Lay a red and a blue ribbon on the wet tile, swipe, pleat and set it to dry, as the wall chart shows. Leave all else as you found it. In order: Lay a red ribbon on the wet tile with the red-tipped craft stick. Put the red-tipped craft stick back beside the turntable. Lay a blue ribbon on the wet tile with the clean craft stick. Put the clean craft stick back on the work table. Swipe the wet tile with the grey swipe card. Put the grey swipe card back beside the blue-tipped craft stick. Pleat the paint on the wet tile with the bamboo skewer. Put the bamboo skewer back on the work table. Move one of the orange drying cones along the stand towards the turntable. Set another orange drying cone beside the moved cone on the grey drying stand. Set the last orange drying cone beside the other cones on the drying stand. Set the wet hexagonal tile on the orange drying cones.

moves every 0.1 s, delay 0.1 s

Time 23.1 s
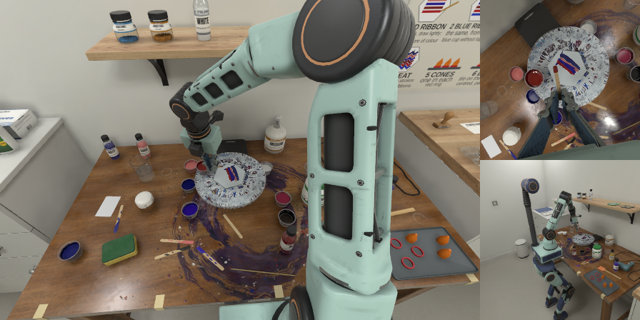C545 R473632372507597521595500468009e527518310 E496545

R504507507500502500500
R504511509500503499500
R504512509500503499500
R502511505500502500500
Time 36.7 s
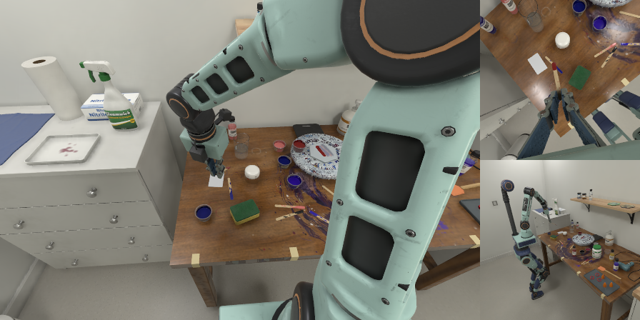C545 R480620356509597521593500464009e529507289 E496545

B492530500
B493528500
B493527500
B493526500
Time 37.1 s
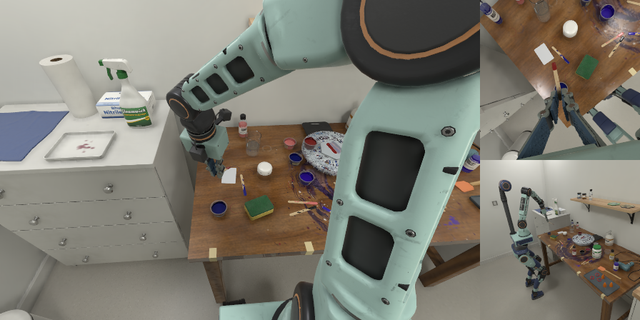C545 R480620356509597521593500464009e529507289 E496545

B494523500
B495520500
B495519500
B495516500
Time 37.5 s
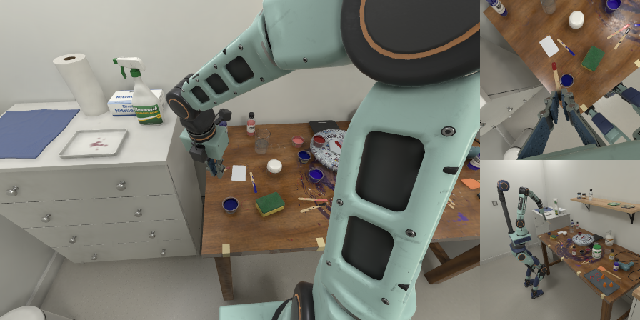C545 R480620356509597521593500464009e529507289 E496545

B496514500
B497512500
R500500500 B498510500
B498507500
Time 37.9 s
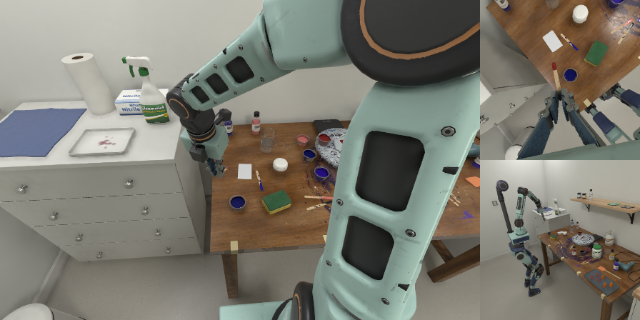C545 R480620356509597521593500464009e529507289 E496545

B499504500
hold
hold
hold
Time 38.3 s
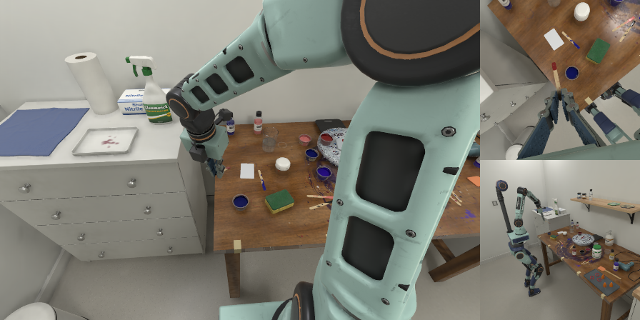C545 R480620356509597521593500464009e529507289 E496545

hold
hold
hold
hold
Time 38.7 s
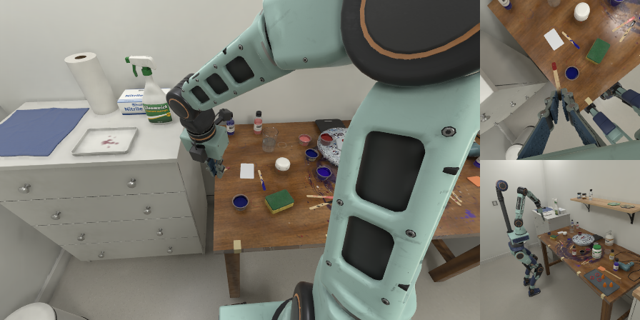C545 R480620356508597521593500464009e529507289 E496545

hold
R500503500e500503500
R500510500e500510500
R500518500e500518500
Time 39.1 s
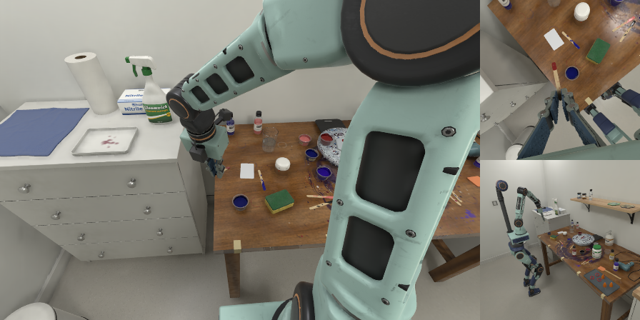C545 R480620356508597521593500464009e529507289 E496545

R500524500e500522501
R500526500e500523503
R500524500e500521502
R500521500e500520500
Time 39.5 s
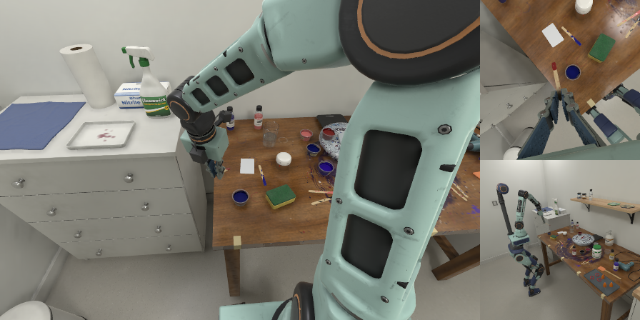C545 R480622356508597521593500464009e529508290 E496545

R500519500e500520499
R500520500e500520499
R500518500e500520499
R500513500e500519496
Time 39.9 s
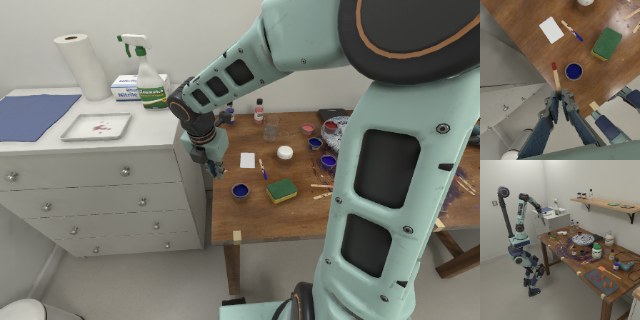C545 R480622356508597521593500464009e529508290 E496545

R500506500
R500501500
hold
hold
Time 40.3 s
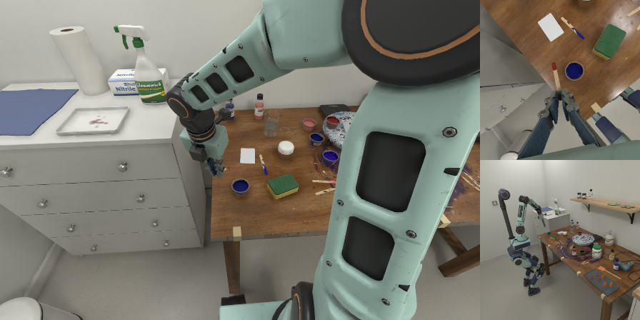C545 R480620356509597521593500464009e529507289 E496545

hold
hold
hold
hold
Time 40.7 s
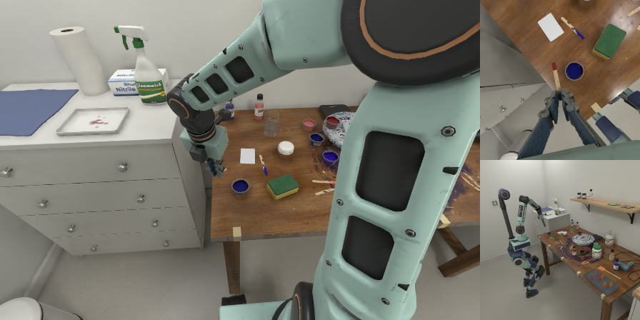C545 R480620356508597521593500464009e529507289 E496545

hold
hold
hold
hold
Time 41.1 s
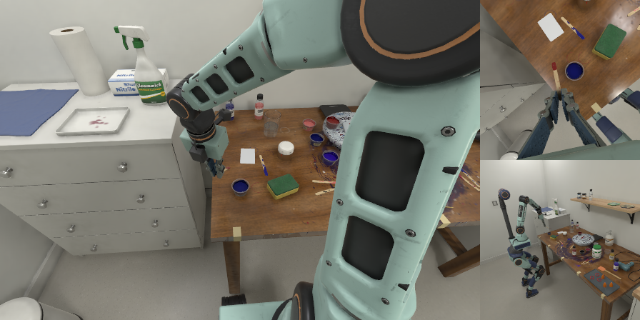C545 R480620356508597521593500464009e529507289 E496545

R506500502501500500500
R513499505502500499500
R523499508503500499500
R533498513505499498500
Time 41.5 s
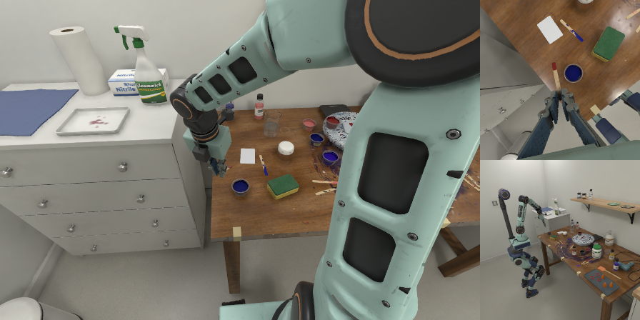C545 R483620357509597522593500464009e529507287 E496545

R544497517506499498500
R551497520507499497500
R555498521508499497500
R555497521509499497500
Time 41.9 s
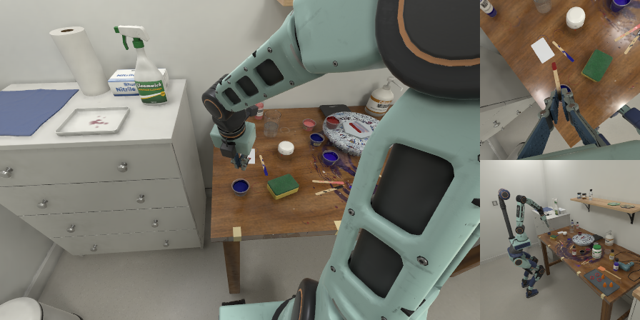C545 R501619364511595531594500465009e531505280 E496545

R557497521509499496500
R556497521508499496500
R555497521508499497500
R557496521509499497500
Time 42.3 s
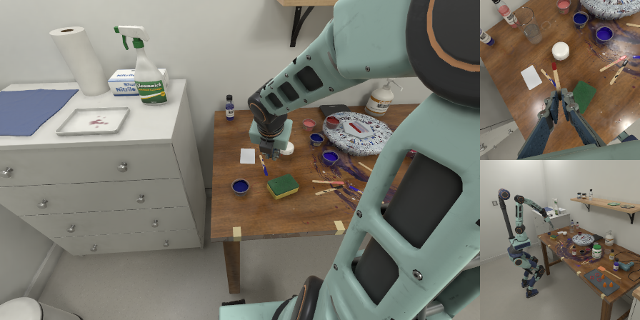C545 R525618373515589542594500467009e533504275 E496545

R557496521509499496500
R556497521509499496500
R556497521509499497500
R556496521508500497500
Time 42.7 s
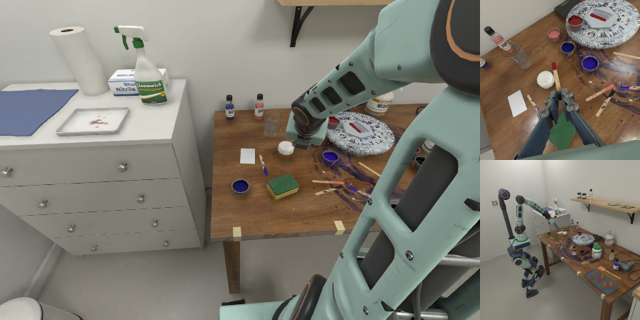C545 R550617383518582554595500469009e537504277 E496545

R557496522508500496500
R555497521509499497500
R549499519508499497500
R543500517507499497500
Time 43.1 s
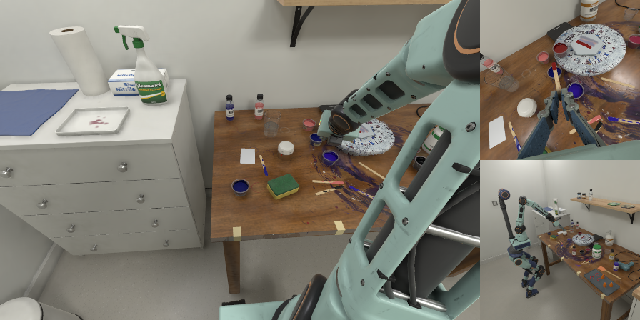C545 R574616392520575564595500470009e544507283 E496545

R536505515506499498500
R533513513505500498500
R525522510504500498500
R514528507
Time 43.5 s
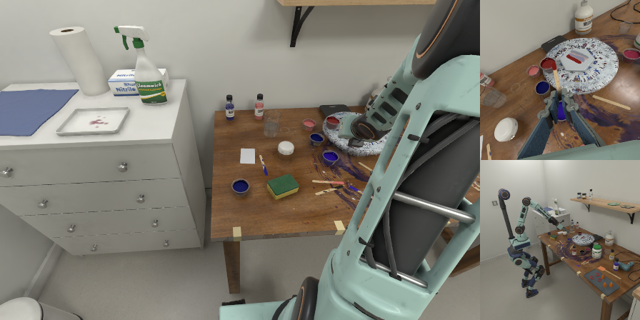C545 R591620399521568570596501471009e546511295 E496545

R507527504502500499500
R502522502
R499516500
R499510500
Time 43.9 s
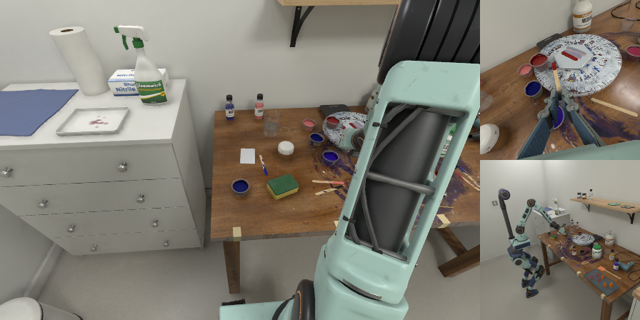C545 R595631401521566572596500472009e546517306 E496545

R500505500
hold
hold
hold
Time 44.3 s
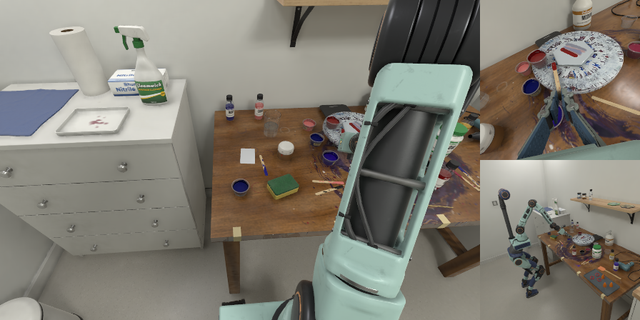C545 R595634401521566572596500471009e545519308 E496545

hold
hold
hold
hold
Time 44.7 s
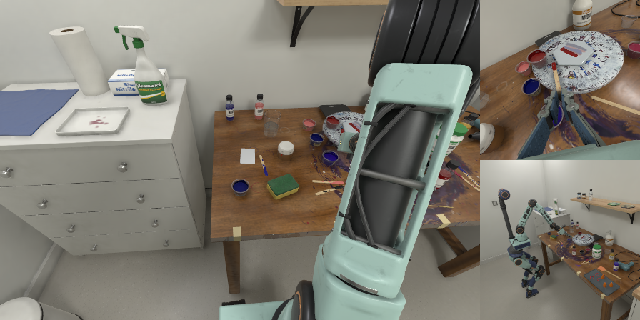C545 R595634401521566572596500471009e545519308 E496545

hold
hold
R500502500
R500504500
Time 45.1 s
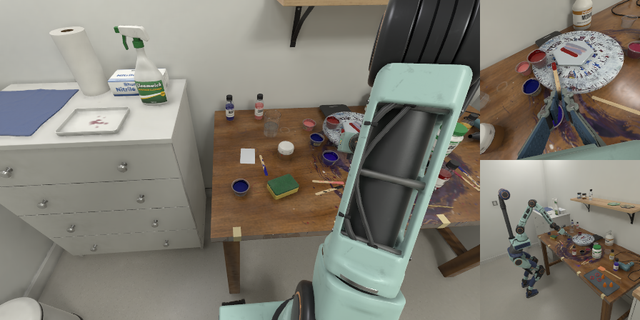C545 R595634401521566572596500471009e545519308 E496545

R500505500499500500500
R499504500499500500512
hold
hold
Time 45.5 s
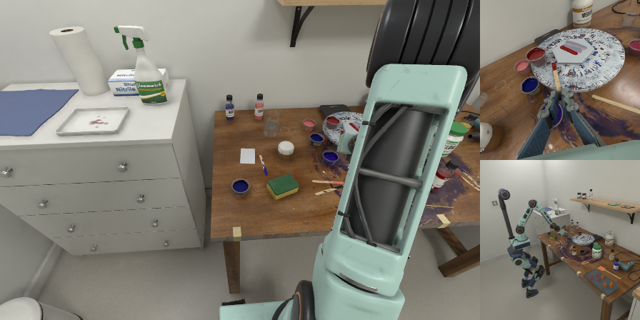C545 R595635401521567571596500471012e545519310 E496545

hold
hold
hold
hold
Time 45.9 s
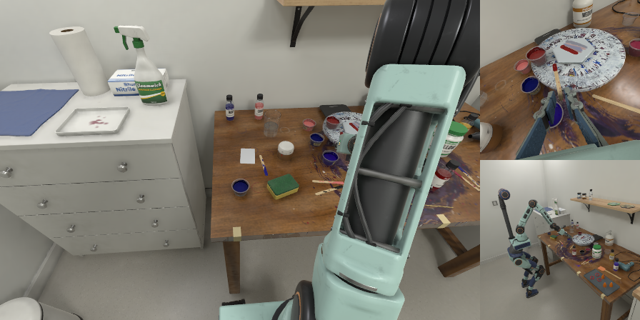C545 R595635401521567571596500471021e545519310 E496545

hold
hold
hold
hold
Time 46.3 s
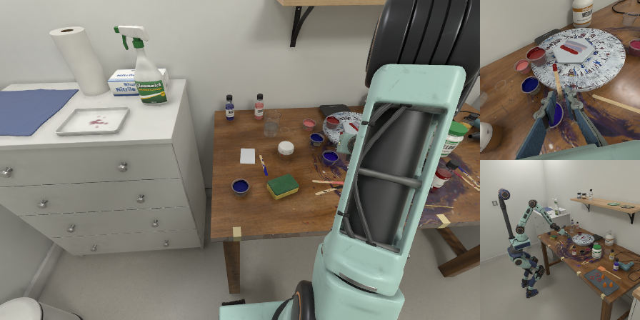C545 R595635401521567571596500471021e545519310 E496545

hold
hold
hold
hold
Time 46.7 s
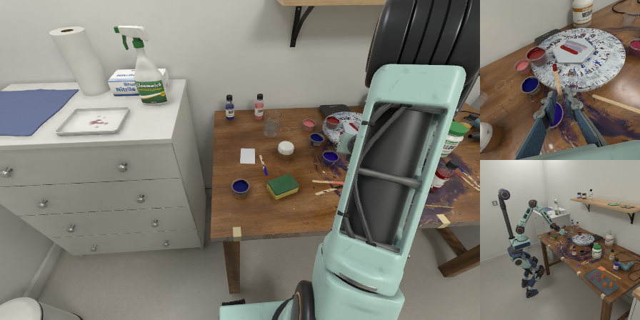C545 R595635401521567571596500471021e545519310 E496545

hold
hold
hold
hold
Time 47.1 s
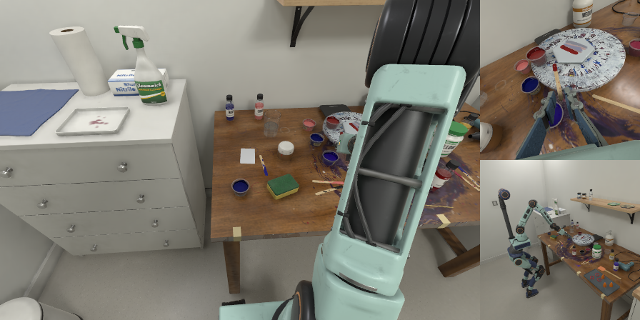C545 R595635401521567571596500471021e545519310 E496545

hold
hold
hold
hold
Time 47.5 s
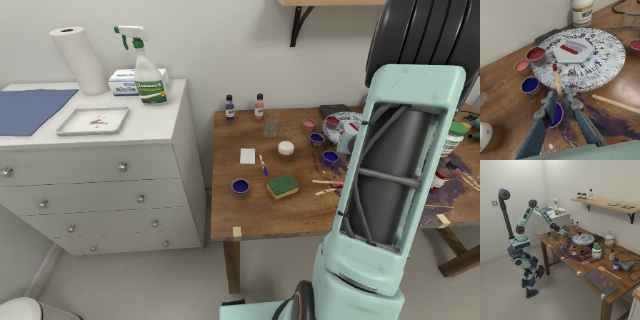C545 R595635401521567571596500471021e545519310 E496545

hold
hold
hold
hold
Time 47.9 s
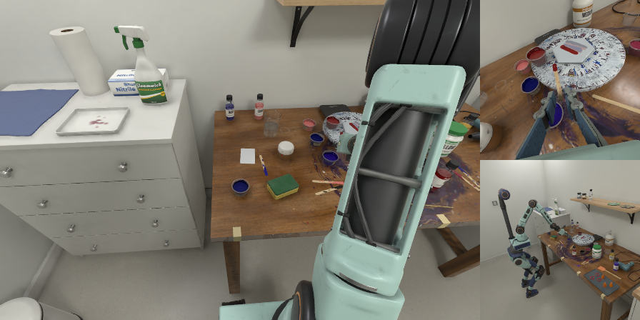C545 R595635401521567571596500471021e545519310 E496545

hold
hold
hold
hold
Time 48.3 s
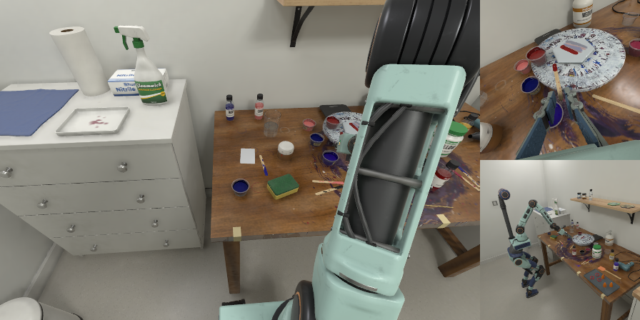C545 R595635401521567571596500471021e545519310 E496545

hold
hold
R500499500
R500496500
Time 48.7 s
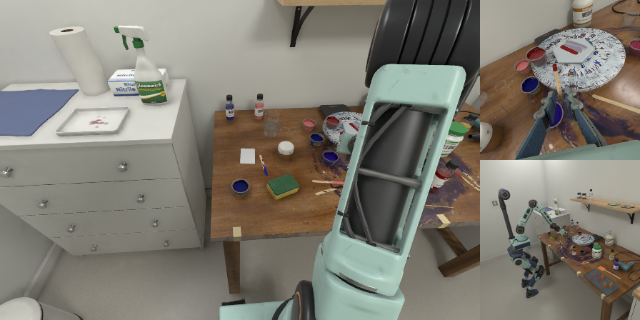C545 R595635401521567571596500471021e545519310 E496545

R500492499
R500489496
R503488492501498500500
R508487488502495500500
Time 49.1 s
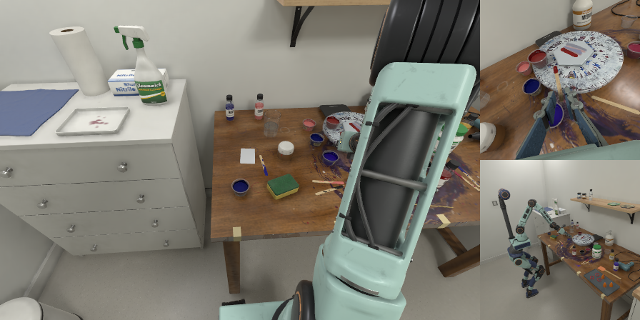C545 R595632400521567572596500471021e545518307 E496545

R518492482503490499500
R525498478504485499500
R535506473506480500500
R542511470507476500500
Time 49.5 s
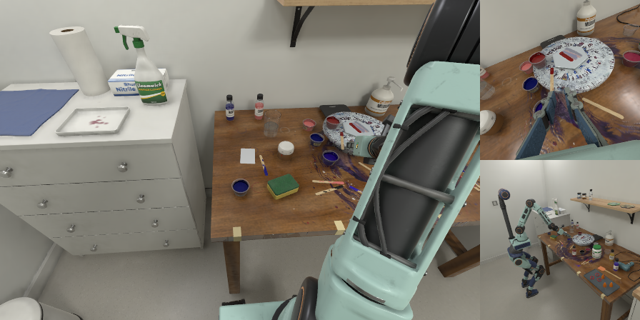C545 R602629393512563577599500485021e553516301 E496545

R546516468508474501500
R546517468508474502500
R546517468508474502500
R544515469507475502500
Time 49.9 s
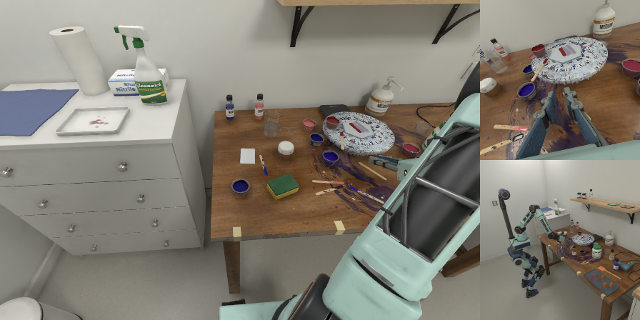C545 R621634380481553582598500522021e579531303 E496545

R537514473506479503500
R529511479505483503500
R520507486504488502500
R513504492503493501500
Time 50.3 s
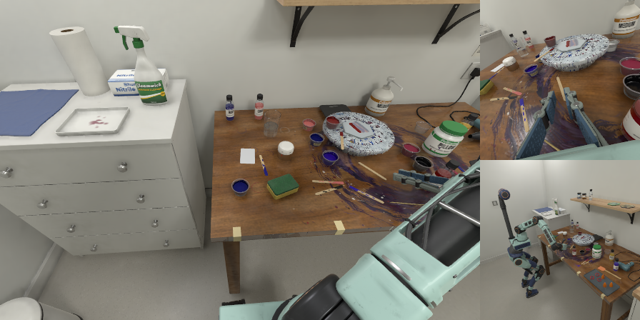C545 R638640368452545576585501553021e602556300 E496545

R506502497502497500500
hold
hold
hold
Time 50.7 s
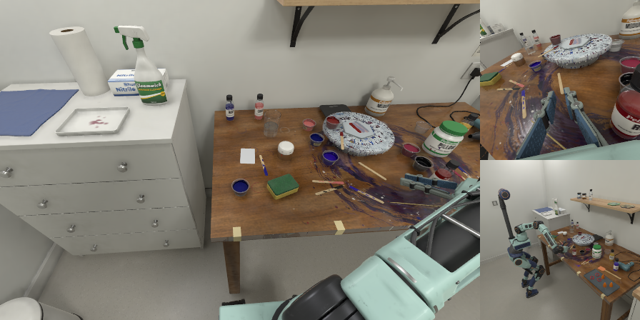C545 R641641365447542573581500559021e606565298 E496545

hold
hold
R497501503
R494503507
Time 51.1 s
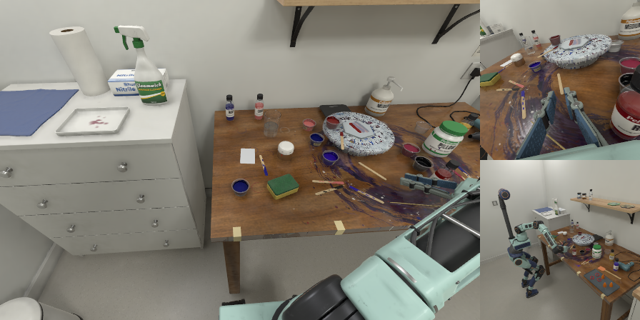C545 R641641365447542574581500558021e606564298 E496545

R490505513500501500500
R487507518
R484509520500502500500
R484510520
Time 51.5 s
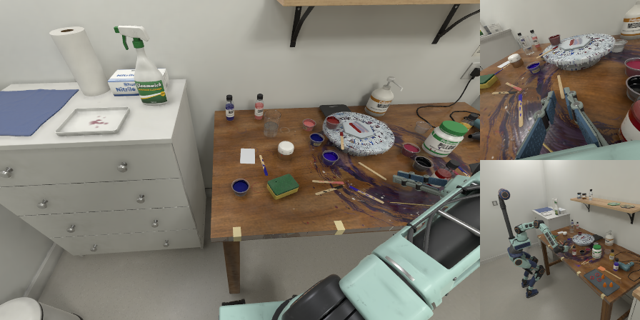C545 R637643371448542574582500558021e604563301 E496545

R487510517499501500500
R490510513
R495508507
R498506502
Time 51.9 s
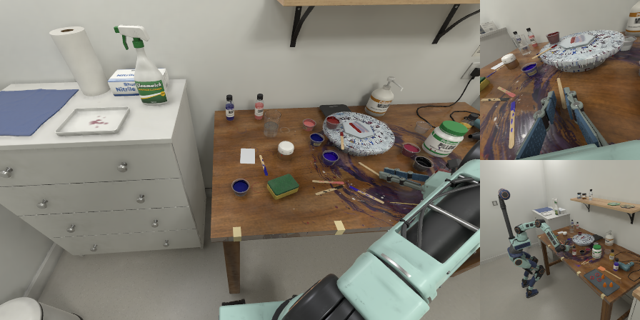C545 R631647378449543575583500556021e602563305 E496545

R500503500
hold
hold
R500500500
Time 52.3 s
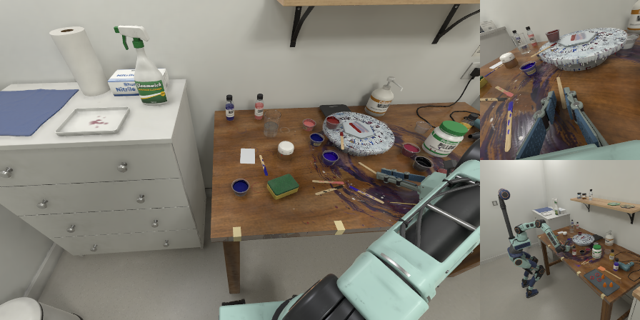C545 R631649379449543575583500556021e602564306 E496545

R500502500
R500503500
R500503500
R500503500
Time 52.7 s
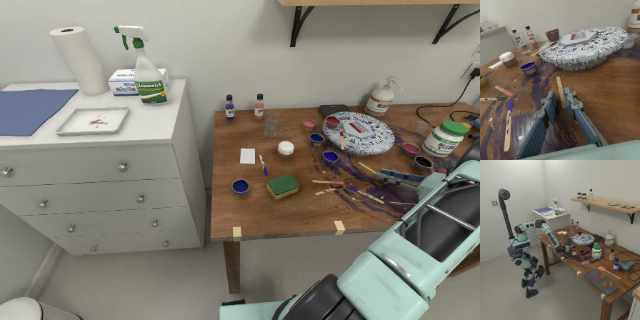C545 R631649379449543575583500556021e602564306 E496545

R500500500
hold
hold
hold
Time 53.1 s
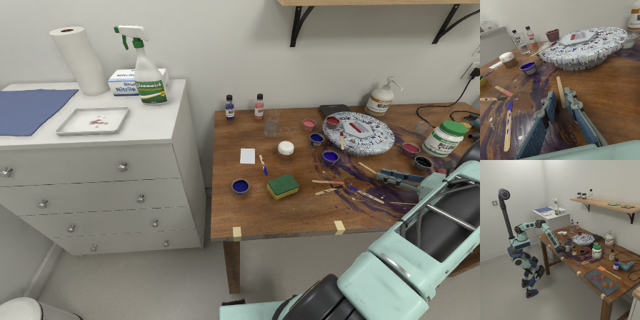C545 R631649379449542575583500556021e602564306 E496545

hold
hold
R500502500
R500503500500500500488
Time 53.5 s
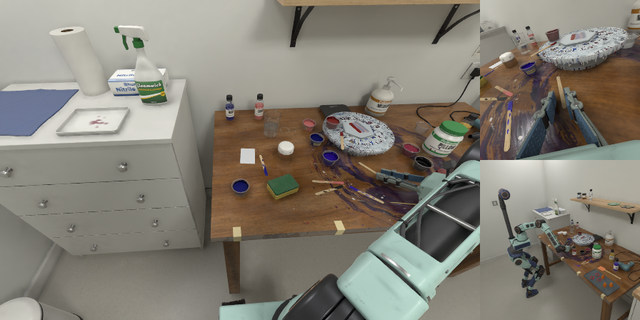C545 R631649379449543575583500556021e602564306 E496545

hold
hold
hold
hold
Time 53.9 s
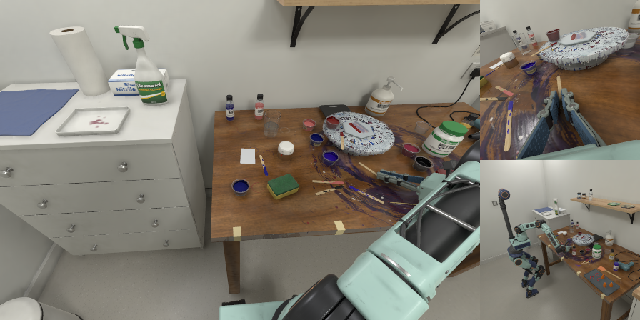C545 R631650379449542575582501557010e602565306 E496545

hold
R501501500
R501499500
R500493500
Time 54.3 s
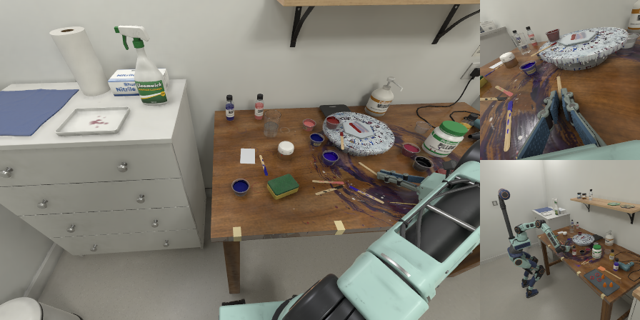C545 R631650379449542575583500556010e602565306 E496545

R500487500
R500483500
R500483500501500500500
R500485501
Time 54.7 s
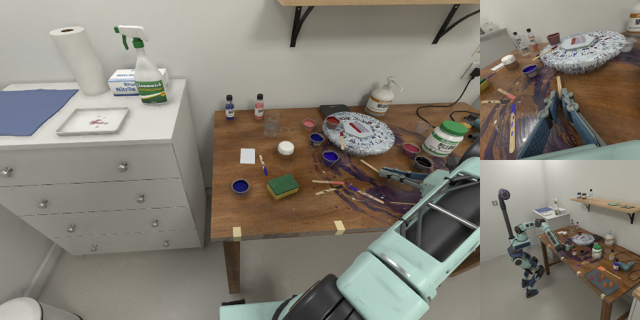C545 R631645379449543575583500556010e601561305 E496545

R500490500500500500500
R500495500
hold
hold
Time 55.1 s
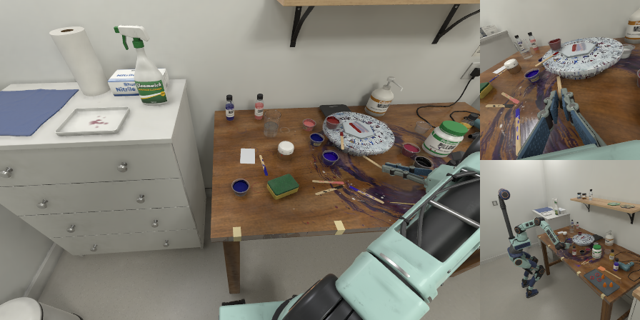C545 R631640379449542575583500556010e599558305 E496545

R500500500
R500496500e500495500
R500488500e500487500
R500481500e500480500
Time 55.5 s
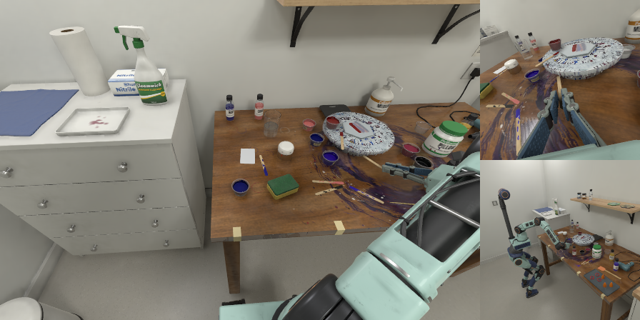C545 R631640379449542575583500556010e599558305 E496545

R500476500e499476500
R500472500e498473499
R500473500e498474499
R500477500e499478500
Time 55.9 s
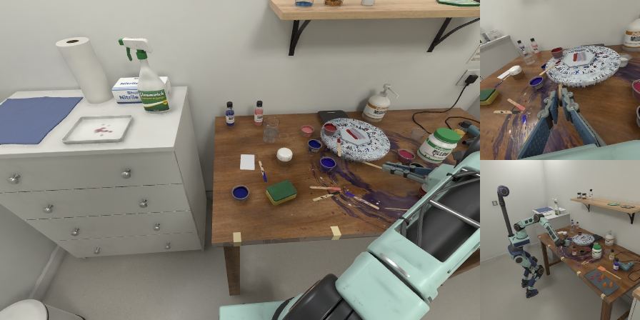C545 R631639379449542575583500556010e599557305 E496545

R500480500e500480500
R500480500e500479500
R500484500e501481500
R500491500e501488500
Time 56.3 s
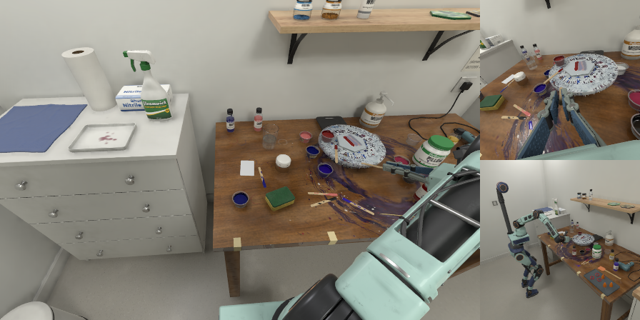C545 R631639379449542575583500556010e599557305 E496545

hold
hold
hold
hold
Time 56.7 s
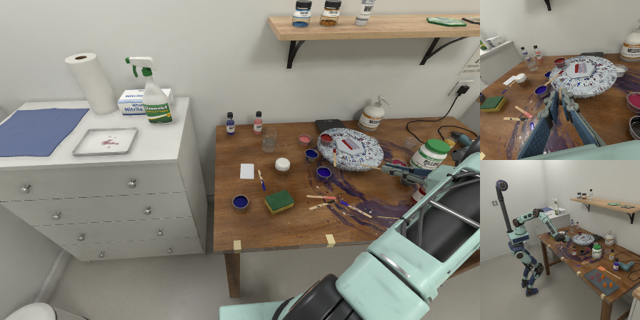C545 R631640379449542575583500556010e600558305 E496545

hold
R494500499499499499500
R486500498498497498500
R474500497497495497500
